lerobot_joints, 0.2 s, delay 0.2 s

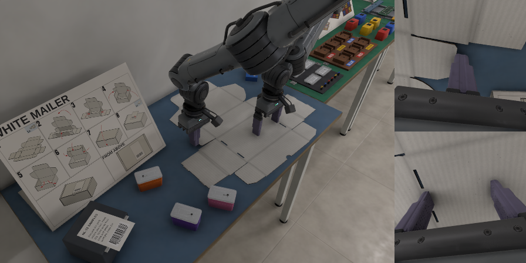R joints -13 9 -55 87 16 -71 86, 178 -9 815, 0 0 -100, 71 71 0, 94. L joints 48 10 -98 53 -52 -23 82, 427 91 818, 0 1 -100, 71 71 1, 0. Torso joints 658. Base. Camera 372 843 1563, 4 -73 -68, -100 -6 0
{"right_j1.pos": -12.8, "right_j2.pos": 9.4, "right_j3.pos": -55.0, "right_j4.pos": 86.7, "right_j5.pos": 15.6, "right_j6.pos": -71.2, "right_j7.pos": 85.7, "right_grip.pos": 100, "left_j1.pos": 48.4, "left_j2.pos": 10.4, "left_j3.pos": -97.8, "left_j4.pos": 52.6, "left_j5.pos": -52.2, "left_j6.pos": -23.4, "left_j7.pos": 82.4, "left_grip.pos": 0, "t1.pos": 657.8, "forward.pos": 0.0, "left.pos": 0.0, "turn_left.pos": 0.0}

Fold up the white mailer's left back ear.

{"right_j1.pos": -12.7, "right_j2.pos": 8.7, "right_j3.pos": -54.4, "right_j4.pos": 84.6, "right_j5.pos": 15.0, "right_j6.pos": -69.6, "right_j7.pos": 85.7, "right_grip.pos": 100, "left_j1.pos": 49.7, "left_j2.pos": 13.2, "left_j3.pos": -95.8, "left_j4.pos": 61.1, "left_j5.pos": -56.6, "left_j6.pos": -26.2, "left_j7.pos": 86.9, "left_grip.pos": 0, "t1.pos": 656.5, "forward.pos": -0.1, "left.pos": -0.1, "turn_left.pos": 0.0}
